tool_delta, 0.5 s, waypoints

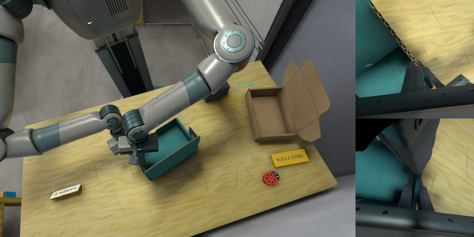R -204 816 173, 23 88 -41, -81 -6 -59, 12. L -182 750 155, -14 97 -22, -98 -17 -11, 0. Base. Camera 836, -5 91 41, 100 5 0

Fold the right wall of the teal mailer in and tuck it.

R497500504499499499498 L490491532502498500500 B500500500
